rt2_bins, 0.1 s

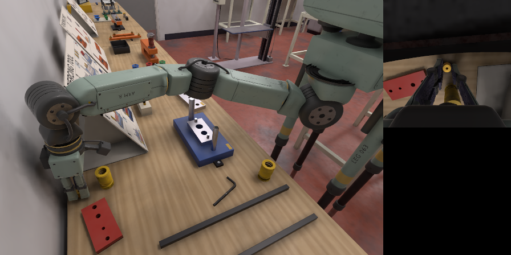R 916 -69 26, 13 -1 -99, -8 -100 0, 18. Base. Camera 792 313 477, -33 -69 -64, -91 41 3

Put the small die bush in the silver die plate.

0 128 128 129 128 128 128 255 128 128 128
